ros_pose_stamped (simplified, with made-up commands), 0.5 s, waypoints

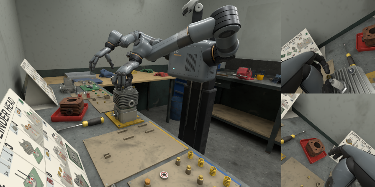R 526 -330 232, -2 0 -100, 99 -10 -2, 96, tips 17 -21 118, 30 113 120, 6 114 121, -19 114 117. L 577 -16 180, 0 0 -100, -99 -14 0, 6, tips 18 -30 107, 25 -62 108, 6 -44 75, -13 -41 66. Base. Camera 977 583 379, -62 -73 -29, -77 64 4
right_pose: {position: {x: 0.5262, y: -0.3298, z: 0.2319}, orientation: {x: -0.742, y: -0.670, z: 0.008, w: 0.009}}
right_gripper: {position: 0.0960}
right_thumb: {thumb_x: 0.0171, thumb_y: -0.0206, thumb_z: 0.1178}
right_index: {index_x: 0.0298, index_y: 0.1130, index_z: 0.1197}
right_middle: {middle_x: 0.0056, middle_y: 0.1145, middle_z: 0.1206}
right_ring: {ring_x: -0.0187, ring_y: 0.1142, ring_z: 0.1168}
left_pose: {position: {x: 0.5773, y: -0.0155, z: 0.1802}, orientation: {x: 0.756, y: -0.655, z: 0.001, w: 0.003}}
left_gripper: {position: 0.0061}
left_thumb: {thumb_x: 0.0177, thumb_y: -0.0302, thumb_z: 0.1071}
left_index: {index_x: 0.0253, index_y: -0.0617, index_z: 0.1085}
left_middle: {middle_x: 0.0056, middle_y: -0.0438, middle_z: 0.0749}
left_ring: {ring_x: -0.0131, ring_y: -0.0405, ring_z: 0.0663}
base: {forward: 0.0000, left: 0.0000, turn_left: 0.000}

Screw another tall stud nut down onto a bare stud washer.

right_pose: {position: {x: 0.5263, y: -0.3300, z: 0.2318}, orientation: {x: -0.742, y: -0.670, z: 0.008, w: 0.009}}
right_thumb: {thumb_x: 0.0170, thumb_y: -0.0204, thumb_z: 0.1179}
right_index: {index_x: 0.0300, index_y: 0.1129, index_z: 0.1197}
right_middle: {middle_x: 0.0056, middle_y: 0.1147, middle_z: 0.1208}
right_ring: {ring_x: -0.0184, ring_y: 0.1144, ring_z: 0.1167}
left_pose: {position: {x: 0.5773, y: -0.0160, z: 0.1797}, orientation: {x: 0.753, y: -0.658, z: 0.000, w: 0.002}}
left_gripper: {position: 0.0011}
left_thumb: {thumb_x: 0.0177, thumb_y: -0.0338, thumb_z: 0.1064}
left_index: {index_x: 0.0251, index_y: -0.0560, index_z: 0.1085}
left_middle: {middle_x: 0.0056, middle_y: -0.0438, middle_z: 0.0750}
left_ring: {ring_x: -0.0132, ring_y: -0.0405, ring_z: 0.0664}
